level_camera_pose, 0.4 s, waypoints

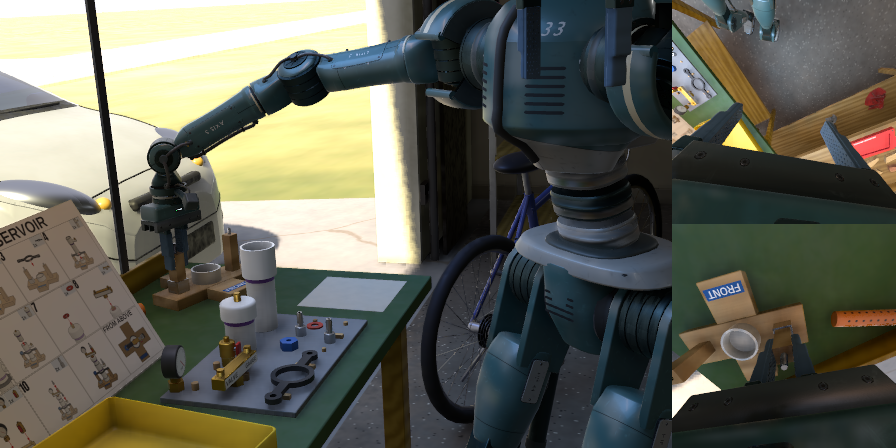R -339 495 1594, 0 100 0, -62 0 -79, 22. L 234 96 890, 0 100 0, 48 0 -88, 110. Base. Camera 579, -2 26 96, 100 6 0
R415624649500600500438500421022 L558524473500600500548500412110 B500500500

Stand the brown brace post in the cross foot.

R415624649500600499438499421036
